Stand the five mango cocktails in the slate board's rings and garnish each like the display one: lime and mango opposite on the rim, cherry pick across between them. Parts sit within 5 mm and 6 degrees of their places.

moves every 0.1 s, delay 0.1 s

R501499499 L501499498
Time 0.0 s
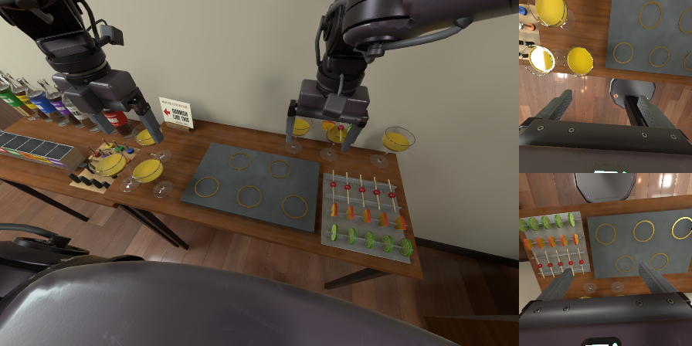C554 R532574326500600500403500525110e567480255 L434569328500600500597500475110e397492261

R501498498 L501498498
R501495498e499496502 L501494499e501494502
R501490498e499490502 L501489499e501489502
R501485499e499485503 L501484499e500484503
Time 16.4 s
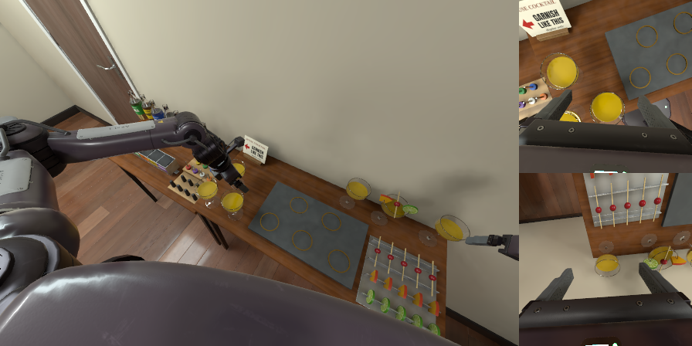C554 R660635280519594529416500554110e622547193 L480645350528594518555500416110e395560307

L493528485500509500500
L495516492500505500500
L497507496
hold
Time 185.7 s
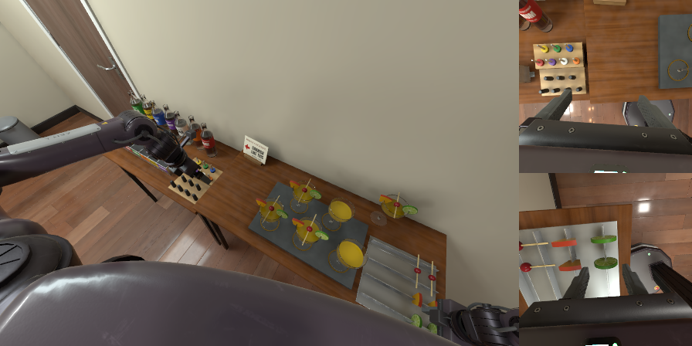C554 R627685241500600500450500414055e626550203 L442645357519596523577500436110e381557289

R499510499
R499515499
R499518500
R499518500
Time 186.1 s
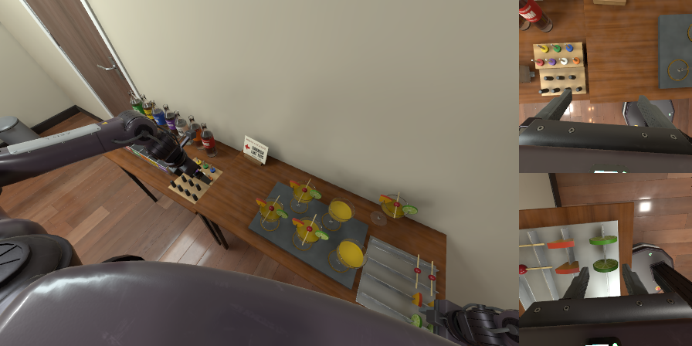C554 R627688241500600500450500414055e627552207 L442645357519596523577500436110e381557289

R499514499
R499507499
hold
hold
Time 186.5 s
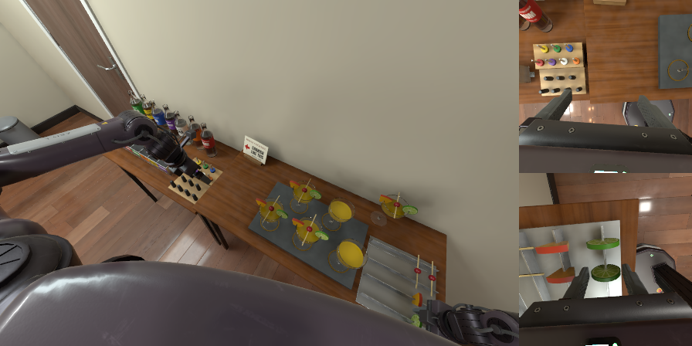C554 R627695240500600500450500414055e628555213 L442645357519596523577500436110e381557289

R499499499500500500497
R500500500500500500496
R500500500
hold
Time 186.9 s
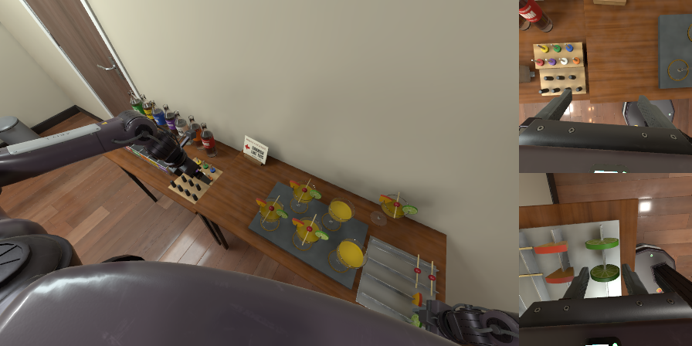C554 R627695241500600500450500414055e629555213 L442645357519596523577500436110e381557289

hold
R499499499500500500497
hold
R500499500501500500497
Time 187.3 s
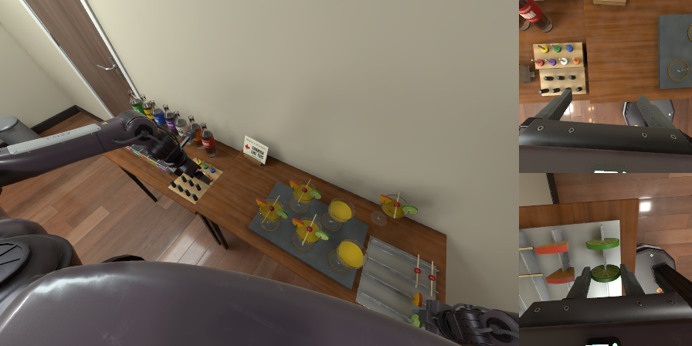C554 R627695241500600500450500414048e628555213 L442645357519596523577500436110e381557289

hold
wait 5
R499500499
hold
hold
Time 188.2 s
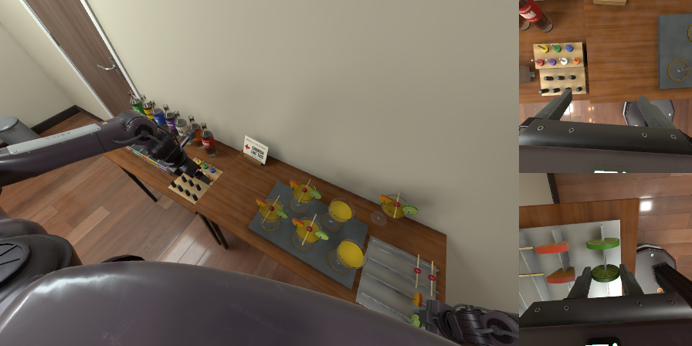C554 R627695241500600501450501414046e628555213 L442645357519596523577500436110e381557289

R498486499
R498473501500499500500
R494468510500494500500
R489469522500487500500
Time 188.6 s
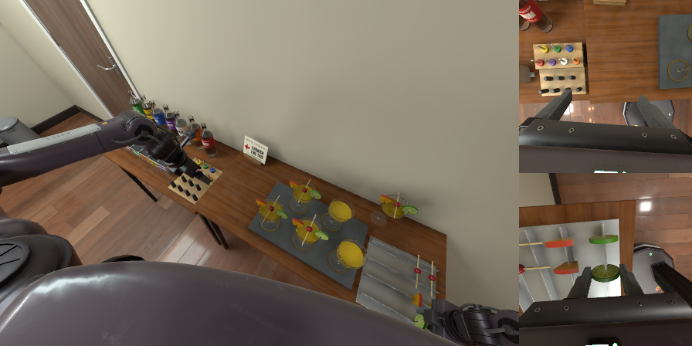C554 R626690241500600501450501413046e627552207 L442645357519596523577500436110e381557289

R483472534500481500500
R479475542500476499500
R478477545500474499500
R478477545500474500500
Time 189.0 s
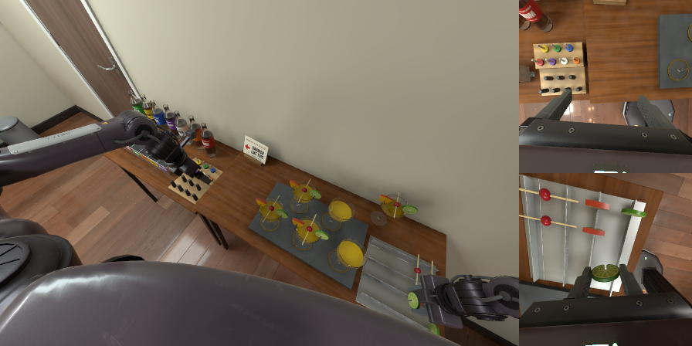C554 R619676258500600501480501402046e627551206 L442645358519596523577500436110e381557290

R478477544500475500500
R477477544500475500500
R477477544500475500500
R478477545500475500500e499509539
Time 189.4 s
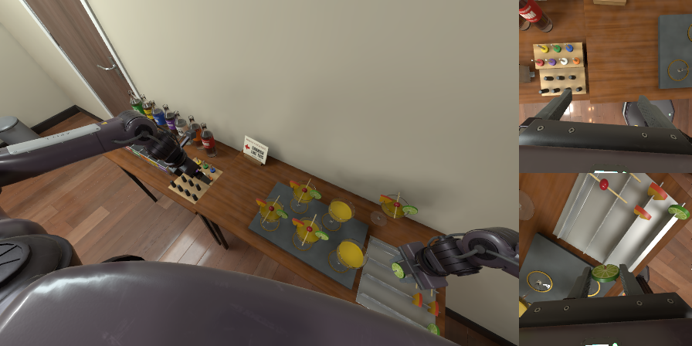C554 R609666278500600501519501402046e629553217 L442645357519596523577500436110e381557289

R478480546500474500500e497508542
R476484545500474500500e494505547
R477487548500474500500
R477491548500474500500e486501553
